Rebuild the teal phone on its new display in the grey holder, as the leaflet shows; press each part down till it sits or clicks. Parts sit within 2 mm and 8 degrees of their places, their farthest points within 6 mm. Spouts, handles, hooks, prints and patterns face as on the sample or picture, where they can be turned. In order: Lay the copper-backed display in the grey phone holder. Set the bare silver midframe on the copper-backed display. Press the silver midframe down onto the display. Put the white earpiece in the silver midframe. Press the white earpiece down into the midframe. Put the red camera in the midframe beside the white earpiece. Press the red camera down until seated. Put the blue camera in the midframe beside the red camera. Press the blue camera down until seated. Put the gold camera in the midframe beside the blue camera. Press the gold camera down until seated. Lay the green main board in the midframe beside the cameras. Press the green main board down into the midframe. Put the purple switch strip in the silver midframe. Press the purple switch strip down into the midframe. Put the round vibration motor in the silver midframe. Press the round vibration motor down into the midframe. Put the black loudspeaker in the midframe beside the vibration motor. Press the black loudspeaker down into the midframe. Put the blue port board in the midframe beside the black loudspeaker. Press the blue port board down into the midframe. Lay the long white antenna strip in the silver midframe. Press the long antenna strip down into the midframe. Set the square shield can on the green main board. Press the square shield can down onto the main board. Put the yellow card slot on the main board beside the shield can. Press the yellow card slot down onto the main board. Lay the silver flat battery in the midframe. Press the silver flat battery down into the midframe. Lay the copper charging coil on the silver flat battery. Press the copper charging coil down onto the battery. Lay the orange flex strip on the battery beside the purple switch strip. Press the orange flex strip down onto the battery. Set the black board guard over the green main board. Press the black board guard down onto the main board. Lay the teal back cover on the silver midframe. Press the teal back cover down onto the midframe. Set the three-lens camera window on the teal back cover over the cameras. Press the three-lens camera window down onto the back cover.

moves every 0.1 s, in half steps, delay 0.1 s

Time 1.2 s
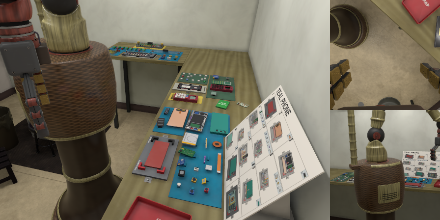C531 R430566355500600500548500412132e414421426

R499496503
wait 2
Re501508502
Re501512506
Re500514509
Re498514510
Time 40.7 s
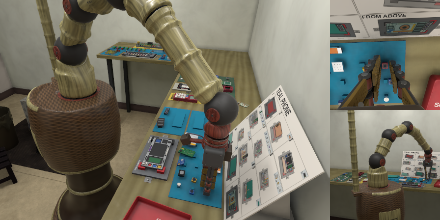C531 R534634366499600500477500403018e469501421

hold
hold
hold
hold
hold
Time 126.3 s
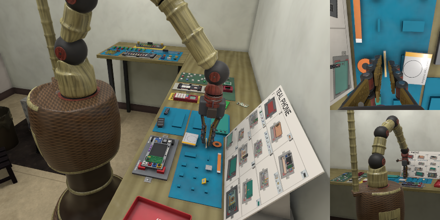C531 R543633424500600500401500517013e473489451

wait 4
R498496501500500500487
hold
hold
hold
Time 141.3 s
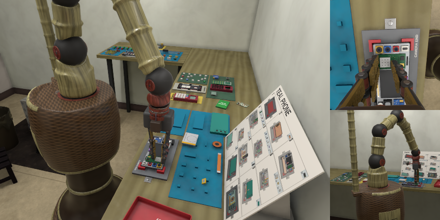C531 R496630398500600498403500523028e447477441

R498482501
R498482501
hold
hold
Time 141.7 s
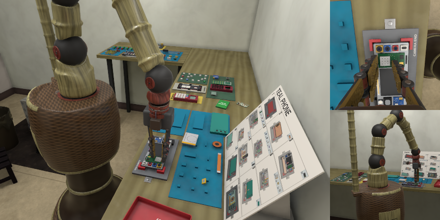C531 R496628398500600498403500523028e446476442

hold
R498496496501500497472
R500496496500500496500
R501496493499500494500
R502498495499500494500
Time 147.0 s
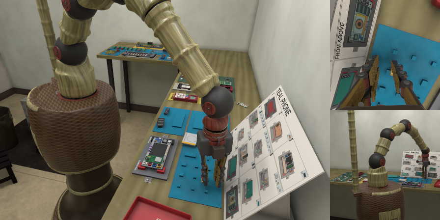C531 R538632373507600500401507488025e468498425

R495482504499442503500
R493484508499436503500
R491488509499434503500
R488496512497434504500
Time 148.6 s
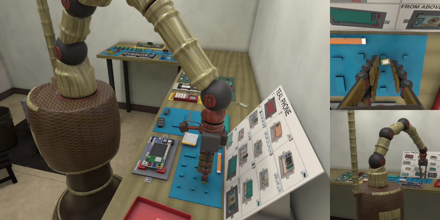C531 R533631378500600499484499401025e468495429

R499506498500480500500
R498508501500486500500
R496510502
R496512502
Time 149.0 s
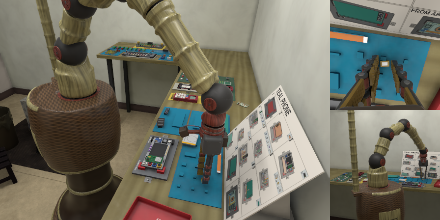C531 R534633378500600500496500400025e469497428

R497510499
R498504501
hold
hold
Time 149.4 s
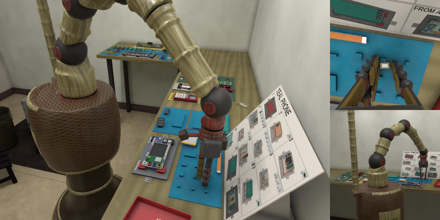C531 R534635378500600500496500400025e470498427

hold
R496496502499500498490
hold
hold
hold
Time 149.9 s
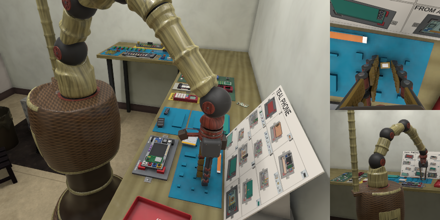C531 R533635378500600500496500400025e469498427

hold
hold
hold
hold
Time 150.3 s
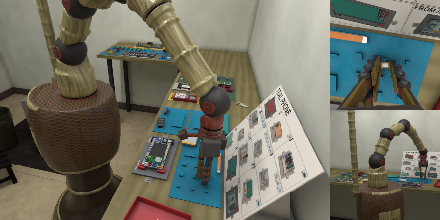C531 R533635378500600500496500400019e469498427

R497494499
R496474500500502500500
R491452504500504500500
R464442517500506500500
R431452532500510500500
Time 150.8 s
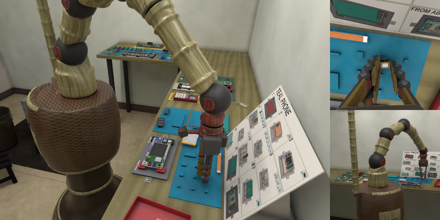C531 R533631378500600499495499400019e468495428

R405470542500512500500
R396484547501512502500
R391498551501512502500
R392500548501514502500
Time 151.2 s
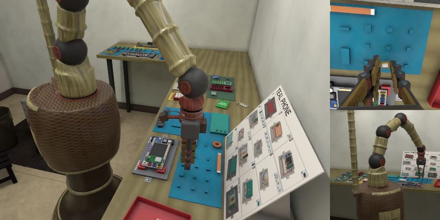C531 R517625385501600499488499401019e456484435

R398500546501514502500
R409500541503510501500
R429510533503508501500
R447518525501506502500
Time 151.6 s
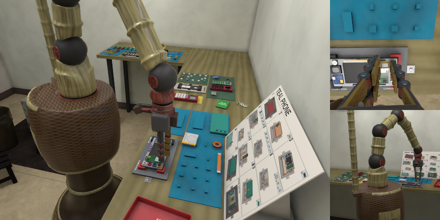C531 R497625395501600499479499402019e445476440

R473514513
R487504506
hold
hold
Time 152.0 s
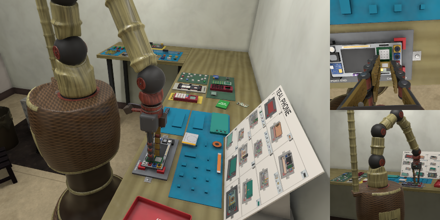C531 R490628398500600500477500403019e443476441

R497502499498500496500
R496506500499500494500
R496506500
R496502502
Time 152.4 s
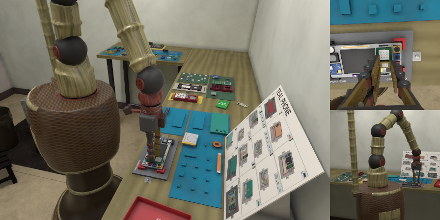C531 R490629398502600499477500403019e443476441

hold
R498500501
hold
hold
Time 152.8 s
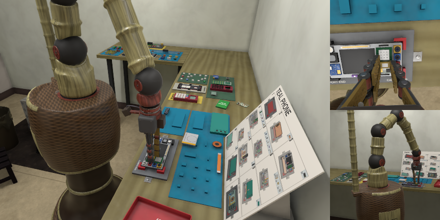C531 R490630398503600499477500403019e443476441

R498498501500500500510
R498496501500500500504
hold
hold
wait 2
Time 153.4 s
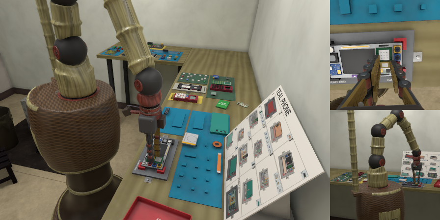C531 R490630398503600500477500403022e443476441

R497490499
R497484499
hold
R496492502
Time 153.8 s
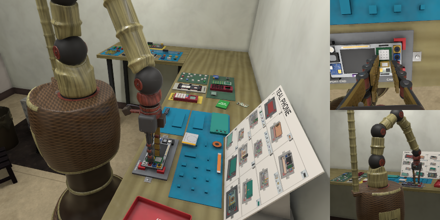C531 R490629398503600500477500403023e442475441

hold
hold
hold
R507490506504500500500
R516484510509500500500
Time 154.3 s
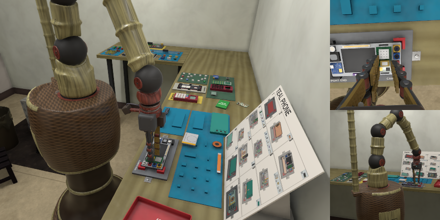C531 R490628398502600500477500403023e442475441

R524488513512500501500
R525498515513500500500
R517510512
R507514506
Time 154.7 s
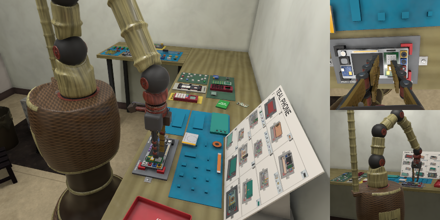C531 R495627400502600508477508403023e444476440

R497510504
R495502503
R494496501
R494496501
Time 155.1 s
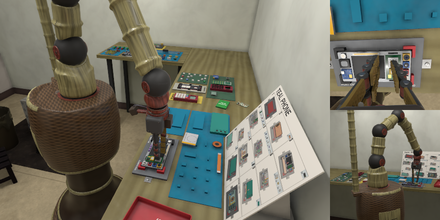C531 R495629401502600508477508403023e446478439

R491488495498500501500
R486480493494500501500
R476482487488500503500
R469494486486500502500
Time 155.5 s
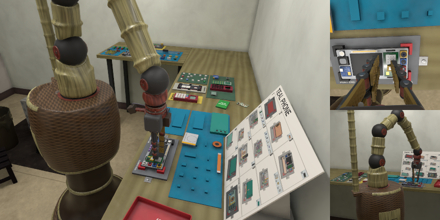C531 R493627400502600506476506403023e444476440

R476500491490500502500
R489500496
hold
hold
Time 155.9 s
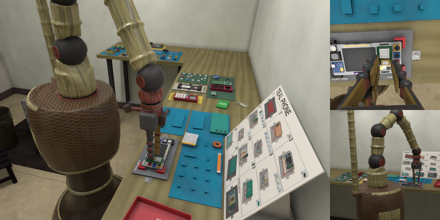C531 R490627398500600500477500403023e442475442

hold
R505492506504500500500
R516490510508500498500
R524494513512500497500
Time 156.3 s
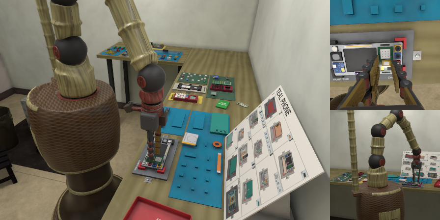C531 R491627399500600502477502403023e443475441

R524502513512500497500
R514510511
R506512504504500498500
R497508504
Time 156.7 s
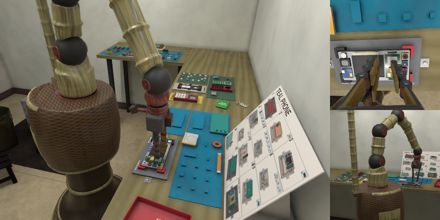C531 R495628401501600508477508403023e445477440

R495502503
hold
R494496501
R491486495497500499500
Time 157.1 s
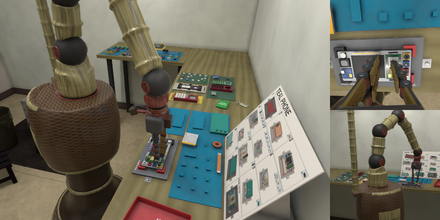C531 R495629401502600508477508403023e446478439

R485480492494500501500
R476484487488500503500
R471494485486500504500
R478500491490500502500
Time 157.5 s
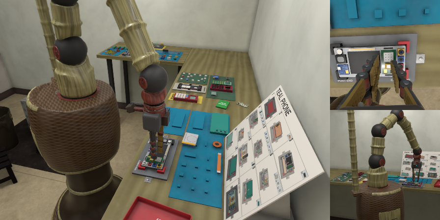C531 R492627399501600503477503403023e444476441

R489498496
hold
hold
R498498505502500499477
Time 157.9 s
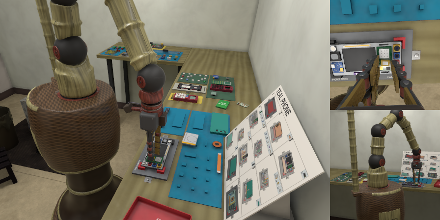C531 R490627398500600500477500403023e443475441

R499498507504500498500
R499502507506500499500
R498504505508500498500
R497506504508500498500
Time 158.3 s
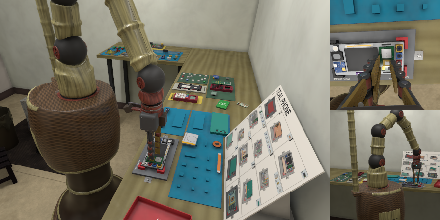C531 R490628399500600503477503403016e443475441

R498506501505500497500
R498506501
R496510502
R494520505
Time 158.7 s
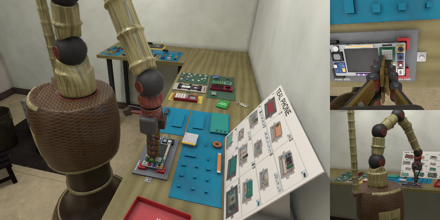C531 R490630399501600506477506403000e444477439

R492530506
R490538507
R488544508
R488542508
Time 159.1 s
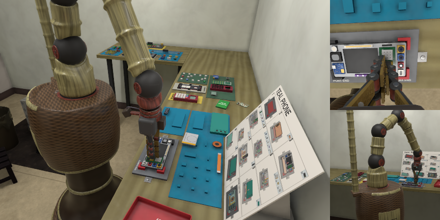C531 R490631399503600505477506403000e444477438

R490534507
R494516505
R496500502
R498496501
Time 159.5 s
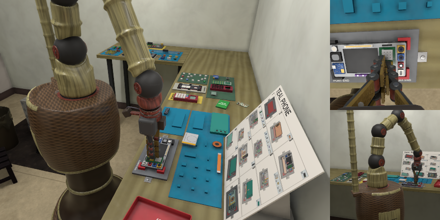C531 R490631399502600506477506403000e444477438

hold
hold
hold
R503484507500484500540
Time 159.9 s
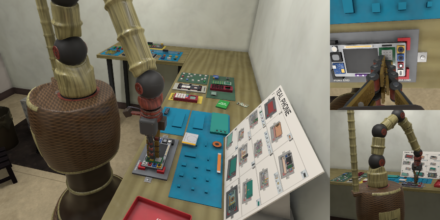C531 R490630399501600506477506403000e444477438

R511472515500468500540
R531470528497454499540
R541482540497446499540
R551492547497442499540
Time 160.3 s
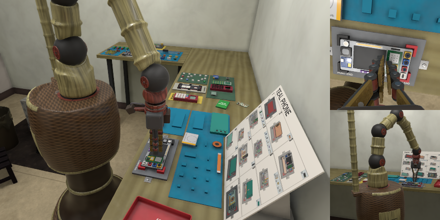C531 R494626403500600505499505400007e444475441

R553496546497440499540
R553496546497440499540
R552496544497440499533
R551496547499442498500
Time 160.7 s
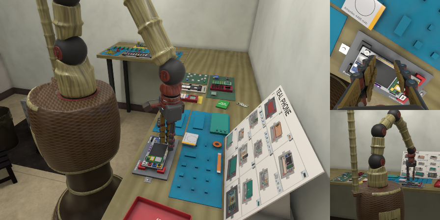C531 R505626412498600503540503409042e450476446

R551496547499442498500
R553496546498440496500
R553498546498440496500
R551500547500442496500
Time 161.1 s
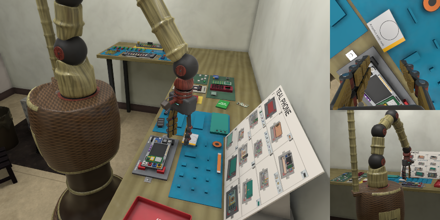C531 R516626421498600500574502433061e455477451

R550502545500444496500
R539510537500450496500
R531514528499460498500
R514510516499478498500
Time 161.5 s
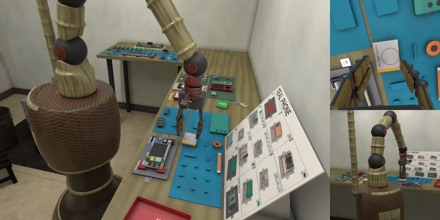C531 R526628429500600499593500464061e460479455

hold
R496496502501500497500
R496496500502500499500
hold
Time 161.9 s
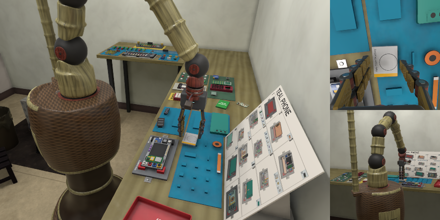C531 R527629431500600499595500470061e462481456

hold
R500506500
R500514500
R498518501
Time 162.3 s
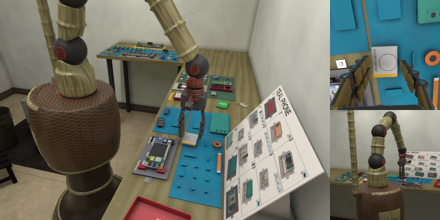C531 R527630431500600500596500470061e463481455

R498514501
R498508501
hold
hold
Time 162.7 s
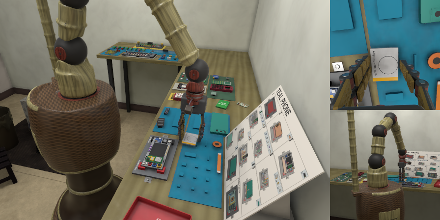C531 R528633431500600500595500470061e465483455

hold
R496496500500500500490
hold
R498496501
hold
R498496501
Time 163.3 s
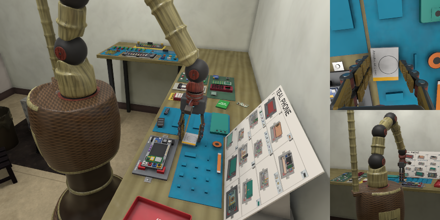C531 R527633430500600500595500470058e465483455

hold
hold
hold
R496484500
R492462497
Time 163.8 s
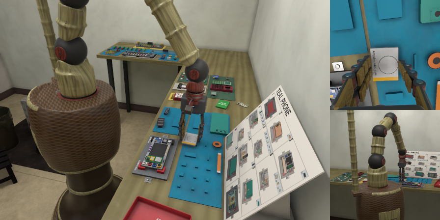C531 R528633430500600500595500470055e465483455

R474450486500498500500
R444456469500496500500
R414472454500494500500
R400484443500494500500
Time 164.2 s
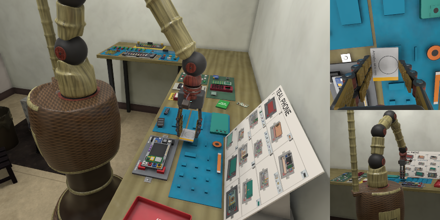C531 R523626428500600500596500472055e458478455

R400496443
R408502446499496503500
R422510457499496503500
R441520468498496501500
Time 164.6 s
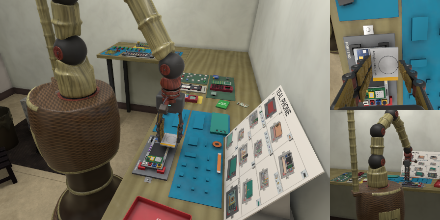C531 R504625416501600501597500475055e447474451

R462522480
R484512490
hold
R498496501
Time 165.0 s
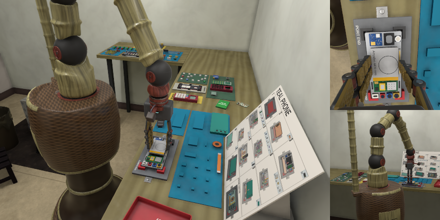C531 R495629411500600500597500476055e445475448

hold
R496496502
R496500500
R496504500
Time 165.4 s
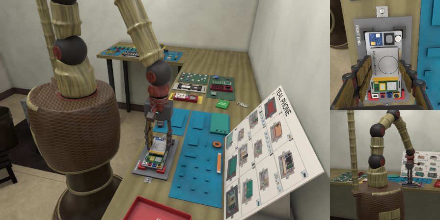C531 R495629412500600500597500476055e445475448

R497504499
R498502501
R498500501
R496498502499500498500
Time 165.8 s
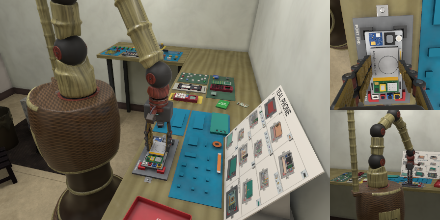C531 R495630411500600500597500476055e446475447

hold
hold
R498498501
R498498501500500500510
